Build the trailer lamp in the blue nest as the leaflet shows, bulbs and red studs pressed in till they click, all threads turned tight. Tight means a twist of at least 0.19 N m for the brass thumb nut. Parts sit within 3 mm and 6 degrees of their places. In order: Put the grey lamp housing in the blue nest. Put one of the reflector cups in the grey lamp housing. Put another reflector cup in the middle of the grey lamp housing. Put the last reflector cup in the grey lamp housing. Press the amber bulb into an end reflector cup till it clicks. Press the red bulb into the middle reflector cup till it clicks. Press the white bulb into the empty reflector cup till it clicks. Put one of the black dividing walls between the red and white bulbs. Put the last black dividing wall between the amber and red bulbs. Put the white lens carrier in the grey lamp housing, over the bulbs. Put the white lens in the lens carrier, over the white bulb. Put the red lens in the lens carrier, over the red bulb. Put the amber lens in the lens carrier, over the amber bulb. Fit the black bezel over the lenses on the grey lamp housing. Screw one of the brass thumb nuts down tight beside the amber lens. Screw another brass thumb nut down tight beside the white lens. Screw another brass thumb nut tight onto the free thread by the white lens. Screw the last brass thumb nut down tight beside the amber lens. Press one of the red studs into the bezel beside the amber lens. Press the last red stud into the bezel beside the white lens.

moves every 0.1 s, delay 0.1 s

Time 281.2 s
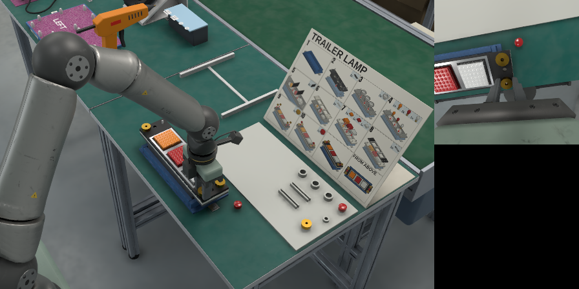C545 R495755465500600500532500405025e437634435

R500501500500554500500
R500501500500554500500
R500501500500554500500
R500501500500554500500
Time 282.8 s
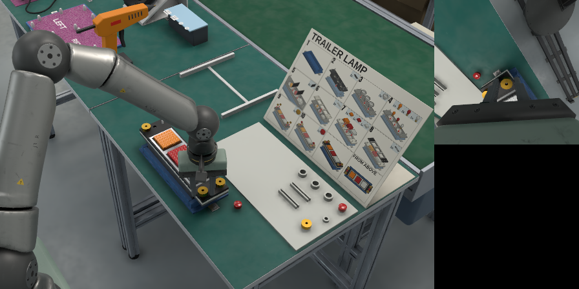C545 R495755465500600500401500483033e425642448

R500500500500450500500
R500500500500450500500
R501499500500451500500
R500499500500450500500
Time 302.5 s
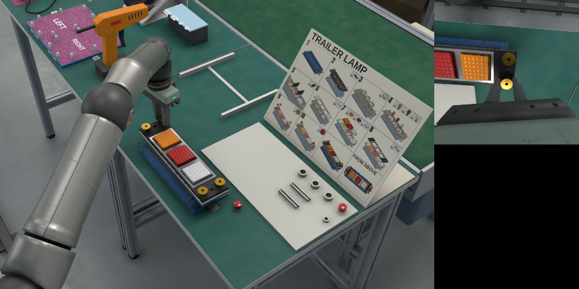C545 R466754531501600500431500572025e450670445

R500501500500551500500
R500501500500552500500
R500501500500552500500
R500501500500552500500
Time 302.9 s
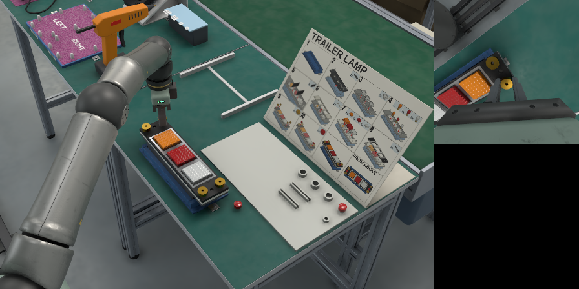C545 R466754531500600500497500600025e447669446

R500501500500552500500
R500502500500551500500
R500502500500551500500
R500502500500552499500
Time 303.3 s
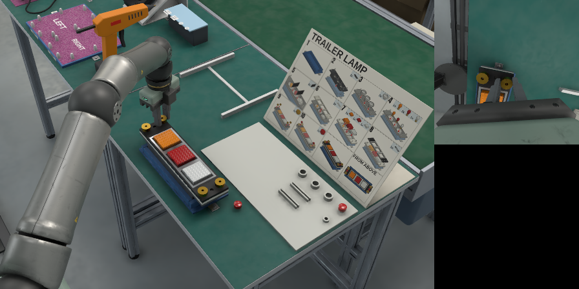C545 R466755531500600500569500572025e444669447

R500502500500552499500
R500502500500552500500e487501502
R500502500500552500500
R500502500500551500500
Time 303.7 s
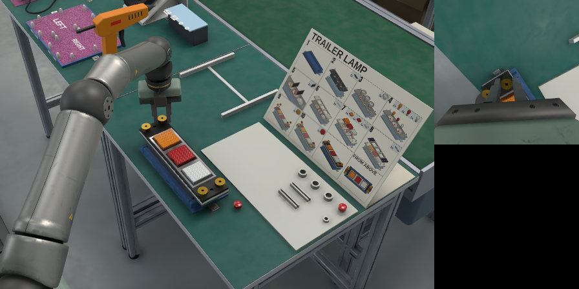C545 R466755531500600500599500490025e438670449

R500502500500551500500
R500502500500552500500
R500502500501552500500
R500502500500551500500
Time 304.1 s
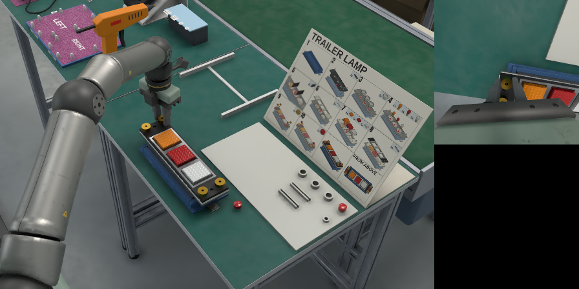C545 R466755531500600500562500422025e434670450

R500502500500551500500
R500502500500552500500
R500502500500552500500
R500502500500551500500
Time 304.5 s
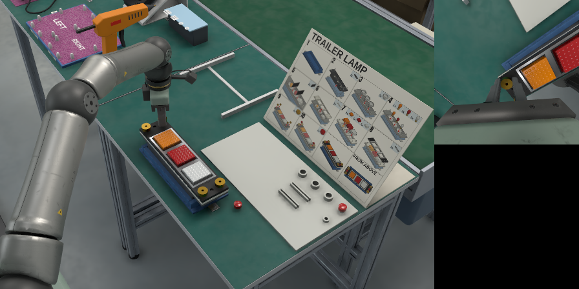C545 R466755531500600500497500400025e432671450

R500502500501551500500e489505504
R500502500501552500500
R500502500500552500500
R500502500500548500510
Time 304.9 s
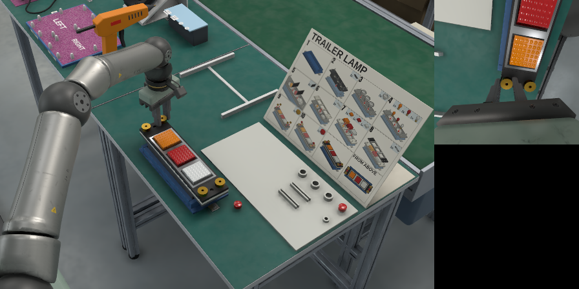C545 R466755531500600500420500440025e427674452

R500502500500529500508
R500502500500510500500
hold
hold
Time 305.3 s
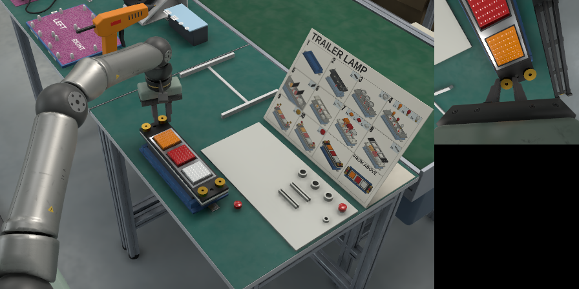C545 R466755531500600500404500473025e426674452

hold
R500500500500496500500
R499499500500476500500
R500499500500456500500
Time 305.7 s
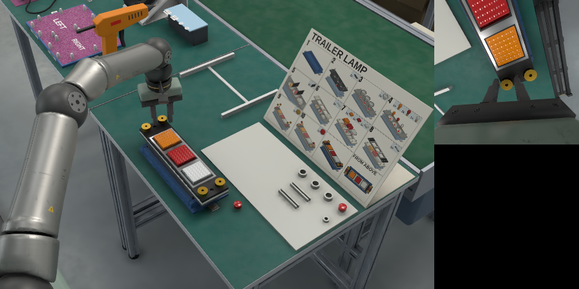C545 R466755531500600500406500465033e427674452

R500500500500448500500
R500500500500446500500
R500500500500446500500
R500499500500446500500
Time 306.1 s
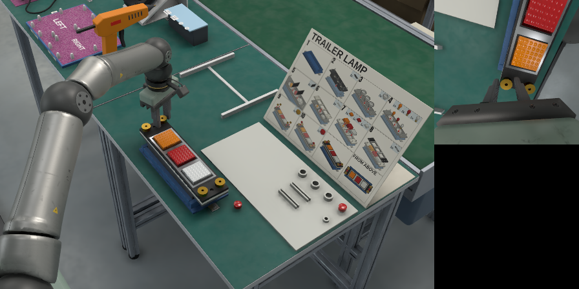C545 R466755531500600500460500408033e431672451

R500500500500446500500e505498499
R500500500500446499500
R499501500499446499500
R501500500499446500500
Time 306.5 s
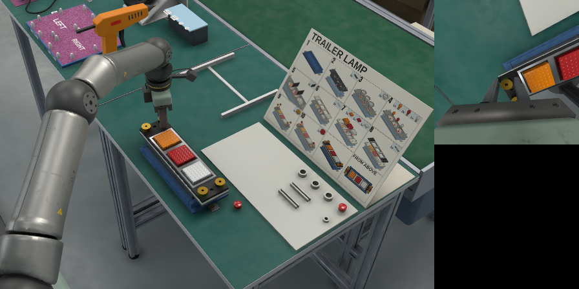C545 R466755531500600501531500405033e432671450

R501500500500446500500
R500499500500446500500
R499499500500446500500
R500500500499446500500
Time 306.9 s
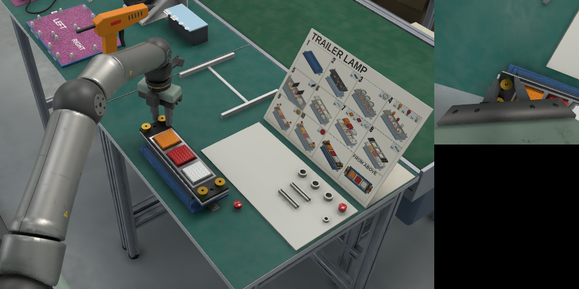C545 R466755531501600500592500460033e437670449

R500500500499446500500
R500501500500446500500
R500500500500446500500
R500499500500446500500
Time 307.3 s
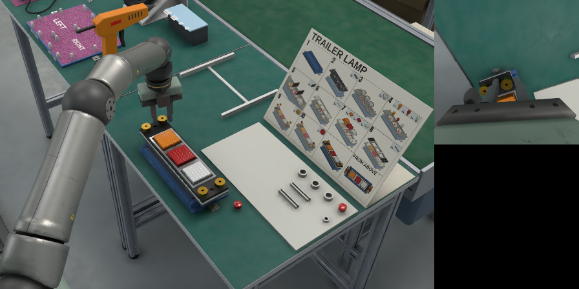C545 R466755531500600500591500541033e441669448

R500500500500446500500
R500500500500446500500
R500500500500446500500
R500501500500446500500e505501499
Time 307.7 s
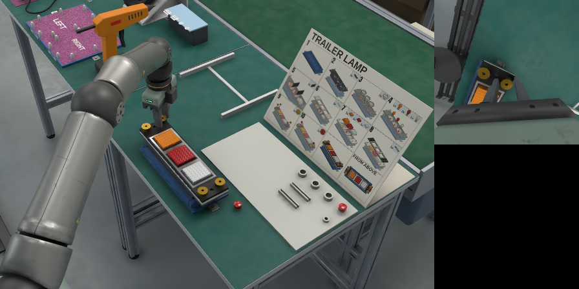C545 R466755531500600500520500598033e447669446

R500500500500446500500
R499500500500446499500
R501500500500446500500
R500500500500450500500
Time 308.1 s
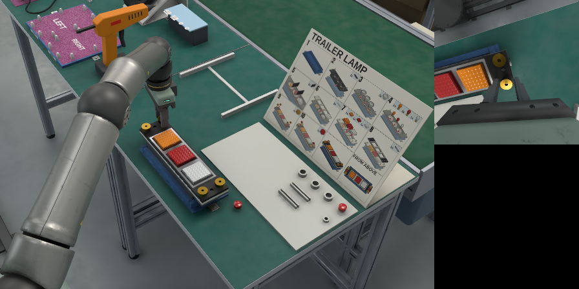C545 R466755531501600500450500586033e449670446

R500500500500469500500
hold
R500500500500499500500
R500500500500500500486
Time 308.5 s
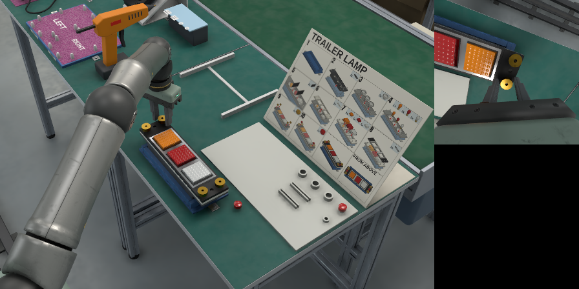C545 R466755531500600500415500553033e452670445

hold
hold
hold
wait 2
R500500500500524500500
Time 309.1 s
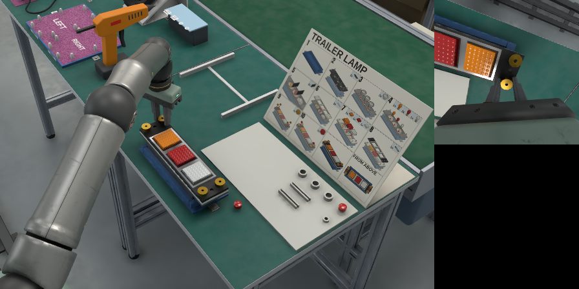C545 R466755531500600500415500553025e452670445

R500500500500547500500
R500500500500553500500
R500500500500554500500
R500500500500554500500
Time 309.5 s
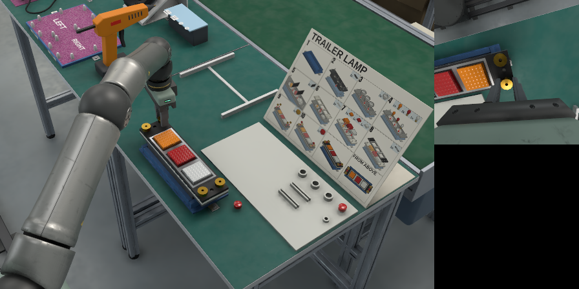C545 R466755531500600500476500597025e448670446

R500500500501554500500
R500500500501554500500
R500500500500554500500
R500500500500554500500
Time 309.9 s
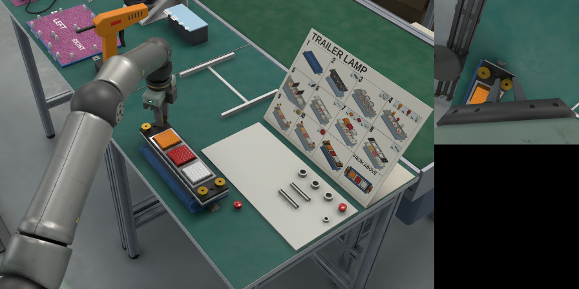C545 R466755531500600500547500588025e445669447

R500500500500554500500
R500500500500554500500
R500500500500554500500e487501503
R500500500500554500500
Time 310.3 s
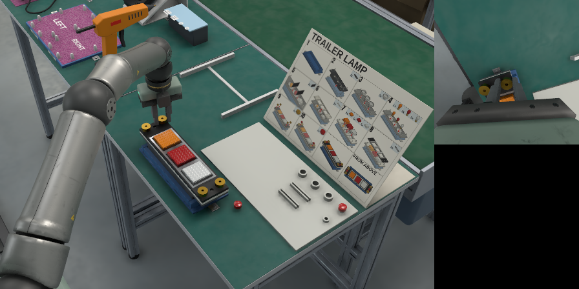C545 R466755531500600500597500524025e441669448

R500500500500554500500
R500500500500554500500
R500500500500554500500
R500500500501554500500
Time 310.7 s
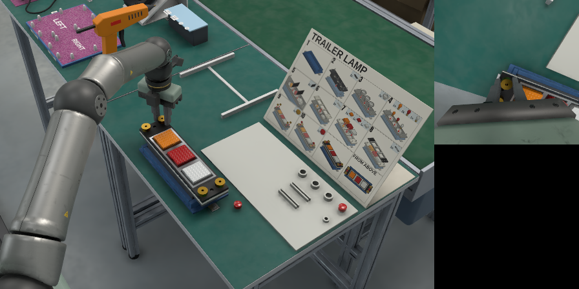C545 R466755531500600500583500444025e437670449

R500500500501554500500
R500500500500554500500
R500500500500554500500
R500500500501554500500
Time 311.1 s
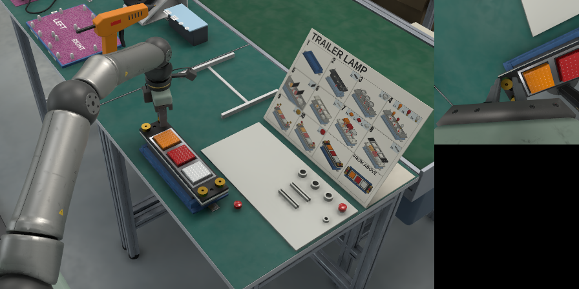C545 R466755531500600500514500401025e433671450

R500500500500554500500
R500500500500554500500e489506503
R500500500501554500500
R500500500500554500500
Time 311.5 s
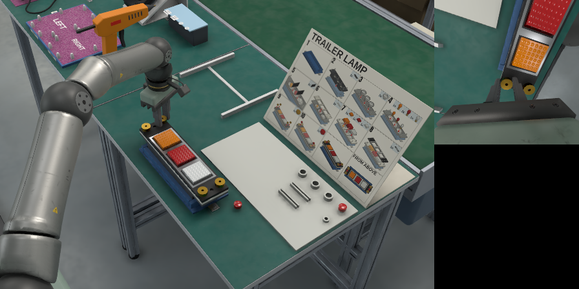C545 R466755531500600500436500423025e429673451

R500500500500550500510
R500500500500531500508
hold
hold
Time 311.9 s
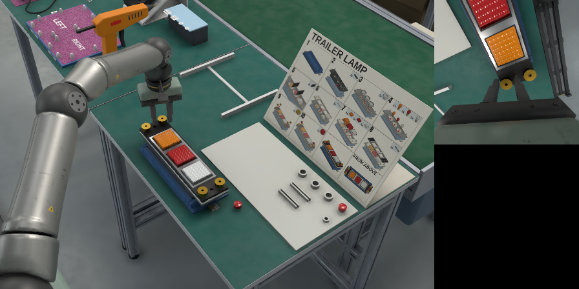C545 R466755531500600500404500472033e426675452

R500500500500496499500
R500500500500477499500
R500500500500456500500
R501500500500448500500
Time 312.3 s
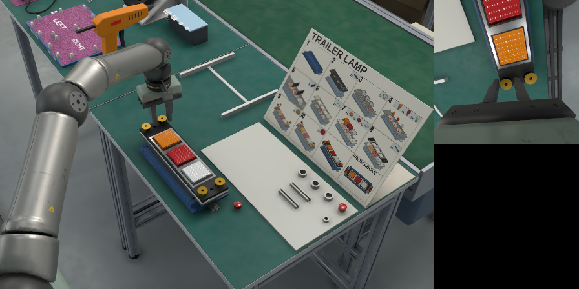C545 R466755531501600500420501440033e428673452

R500500500500446500500
R500500500500446500500
R500500500499446500500e506499498
R500500500499446500500
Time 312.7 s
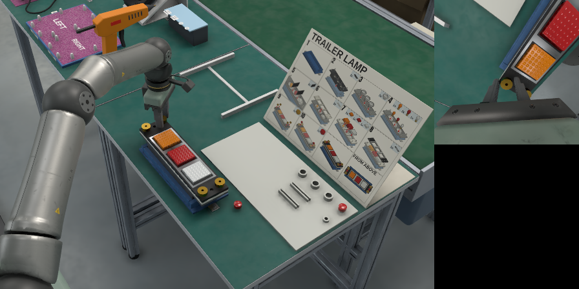C545 R466755531501600500490500400033e431672451

R499500500500446500500
R500499500500446500500
R500500500499446500500
R500500500500446500500
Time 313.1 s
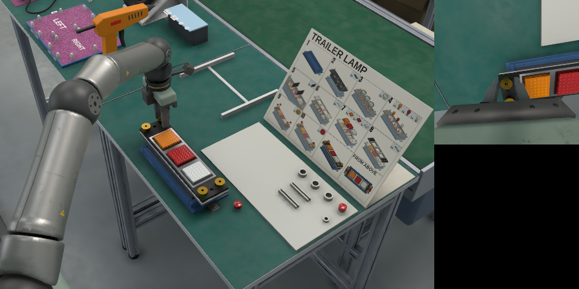C545 R466755531500600500567500426033e435671449

R500499500500446500500
R500499500500446500500
R500501500499446500500
R500500500500446500500
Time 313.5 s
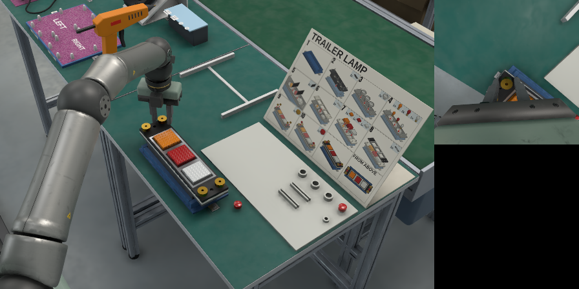C545 R466755531500600500600500501033e440669448

R500500500500446500500e506499498
R501500499500446500500
R499500500500446500500
R500500500500447499500
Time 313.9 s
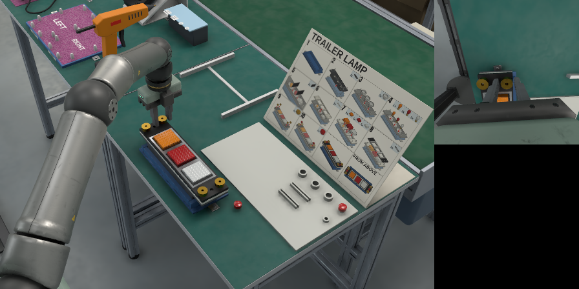C545 R466755531500600500566500575033e443669447

R500500500500446499500
R500500500499446500500
R501500500499446500500
R500500500500446500500
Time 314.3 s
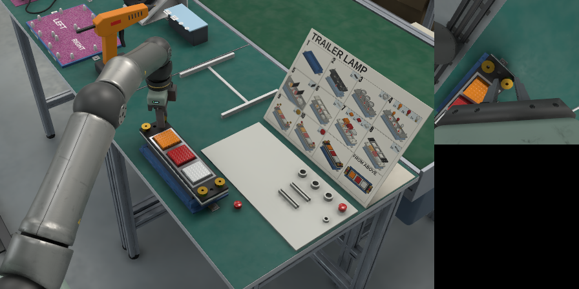C545 R466755531500600500500500600033e447669446

R500500500500446500500
R500500500500446500500
R500500500500450500500
R500500500500470500500
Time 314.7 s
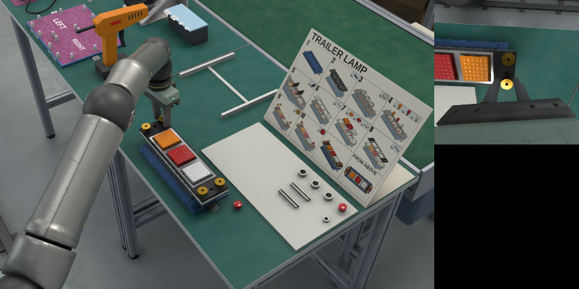C545 R466755531501600500426500567033e451670445

R500500500500490500500
R500500500
R500500500500500500487
hold
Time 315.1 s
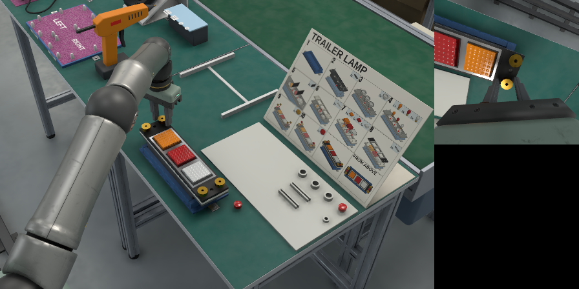C545 R466755531501600500415501553028e452670445

hold
hold
hold
R500500500500500500495
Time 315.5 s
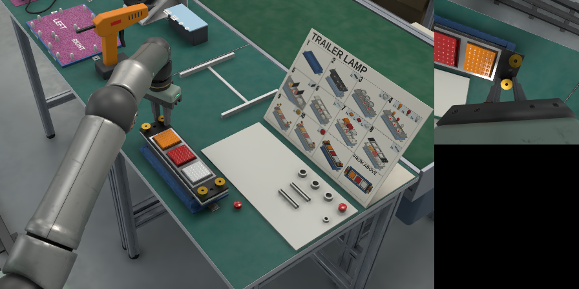C545 R466755531501600500415501553024e452671445

hold
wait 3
R500500500500504500500
R500500500500523500500
R500500500500544500500
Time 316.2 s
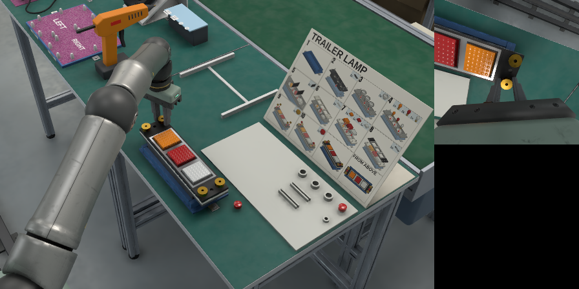C545 R466755531501600500416500555024e452670445

R500500500500553500500e488497503
R500500500501554500500
R500500500501554500500
R500500500500554500500
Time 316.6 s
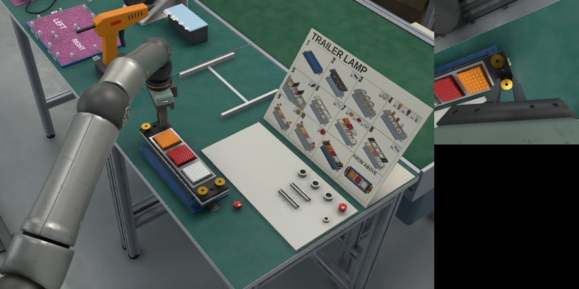C545 R466755531501600500486500599024e447669446

R500500500500554500500
R500500500500554500500
R500500500500554500500
R500500500500554500500
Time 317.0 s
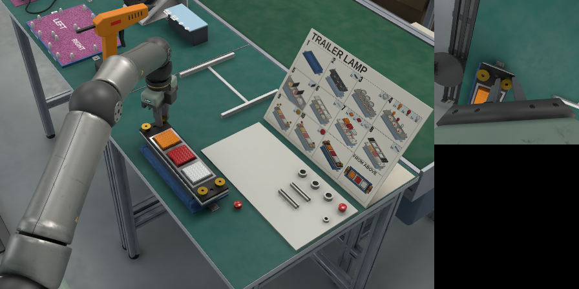C545 R466755531500600500565500576024e443669447

R500500500500554500500
R500500500500554500500
R500500499501554500500
R500500499501554500500e487500503
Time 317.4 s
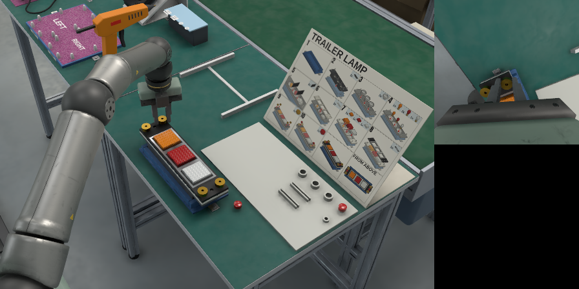C545 R466755531500600500600500503024e439669448

R500500500500554500500
R500500500500554500500
R500500500500554500500
R500500500500554500500
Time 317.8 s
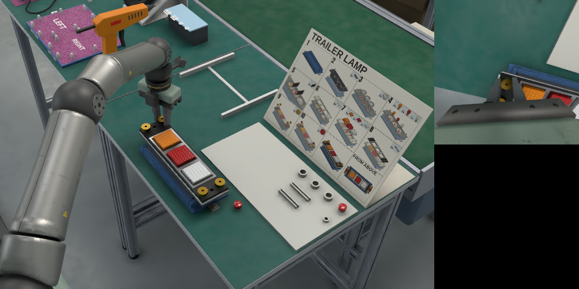C545 R466755531500600500569500428024e434671450

R500500500500554500500
R500500501500554500500
R500500501501554500500
R500500500501554500500
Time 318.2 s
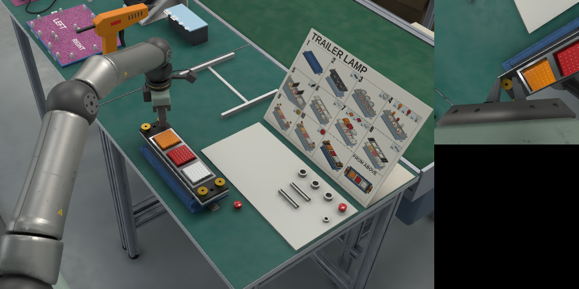C545 R466755531500600500493500400024e431672451

R500500500500554500500
R500500500500554500500
R500500500500554500500
R500500500500550500510e489506502
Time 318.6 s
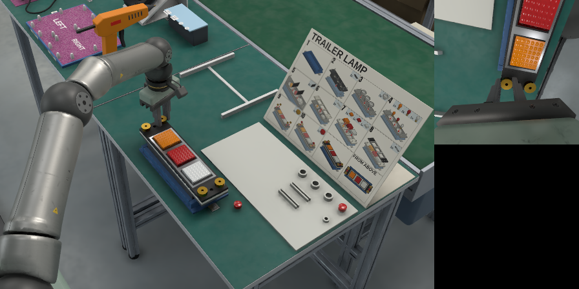C545 R466755531500600500421500438024e428674452

R500500500500531500500
R499500500500507500500
R501500500500478499500
R501500500500456499500
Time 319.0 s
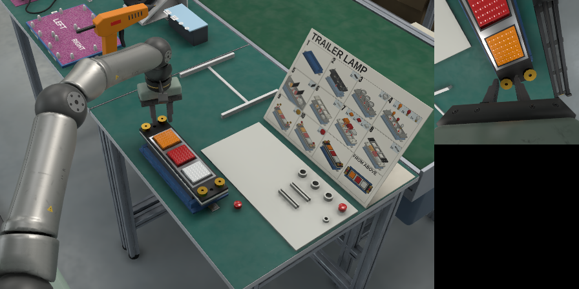C545 R466755531500600500406500465034e426674452

R500500500500447500500
R500500500500446500500
R500500500500446500500
R500500500499446500500
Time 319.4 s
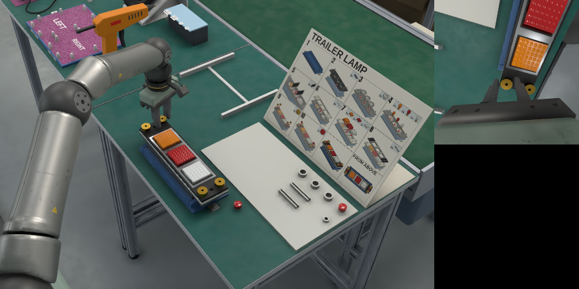C545 R466755531501600500450501413034e429673451

R500500500499446500500
R500500500500446500500
R500499500500446500500
R500500500500446500500
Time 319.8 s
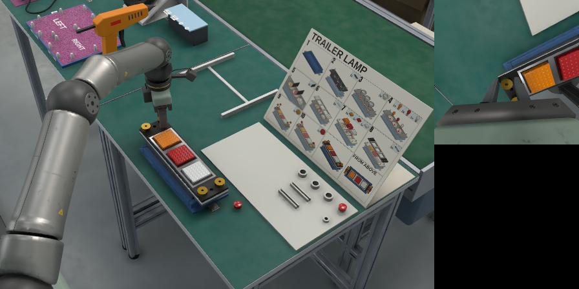C545 R466755531501600500541500409034e434670450

R500500500500446500500
R500499500499446500500e506500498
R500500500499446500500
R500501500500446500500
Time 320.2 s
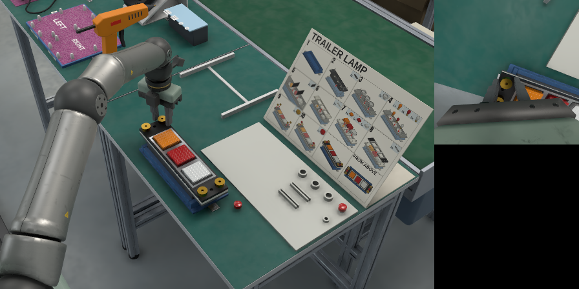C545 R466755531500600500592500460034e437670449

R500500500500446500500
R500500500500446500500
R500500500500446500500
R500499499500446500500
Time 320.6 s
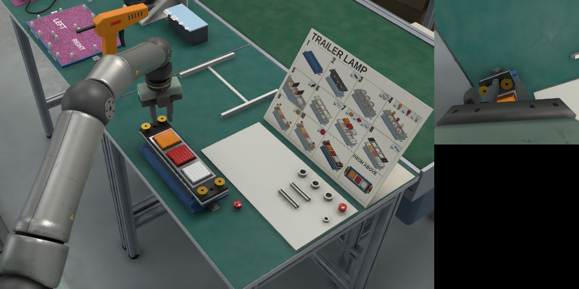C545 R466755531500600500591500541034e441669448

R499500500500446500500
R500500500500446499500
R501500500500446499500
R500500500500446500500
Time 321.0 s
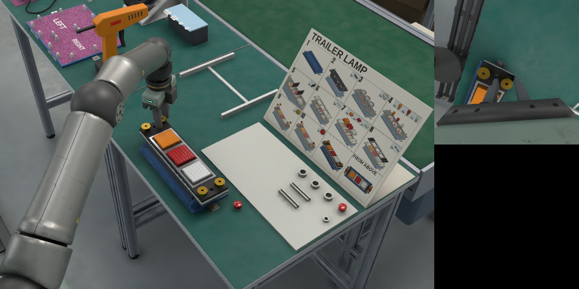C545 R466755531501600500520499598034e447669446

R500500500499447500500e506502499
R500500500499446500500
R499500500500446500500
R501500500500450500500
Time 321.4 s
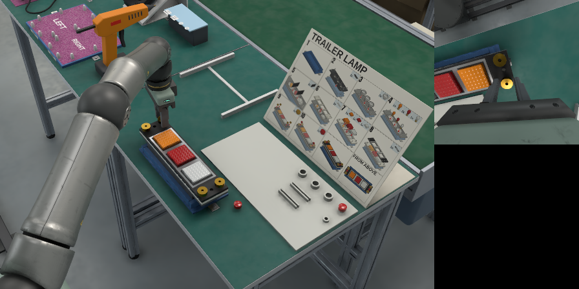C545 R466755531501600500450501586034e449670446

R500499500500469500500
hold
hold
R499500501500500500486
